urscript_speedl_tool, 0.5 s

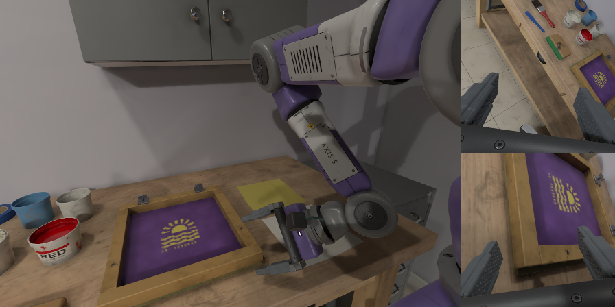R 40 331 362, -79 53 30, -24 -72 65, 94. L -63 -15 -191, -62 63 46, 36 -28 89, 94. Camera 1264, -1 33 94, 100 4 0

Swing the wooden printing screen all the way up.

speedl(in_tool([-0.031, 0.008, 0.038, 0.00, 0.00, 0.00]), a=5) # right
rq_move(0) # right
speedl(in_tool([0.000, 0.000, 0.000, 0.00, 0.00, 0.00]), a=5) # left
rq_move(0) # left
